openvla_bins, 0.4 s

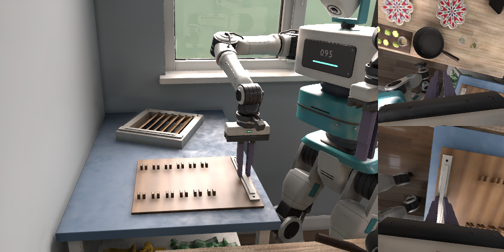R 175 147 1084, 0 93 38, -100 3 -8, 15. L 403 63 775, 0 93 38, -89 17 -43, 13. Base. Camera 572, 0 -93 -38

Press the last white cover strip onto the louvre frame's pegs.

125 93 121 128 125 127 0 128 128 128 128 128 128 26 128 128 128
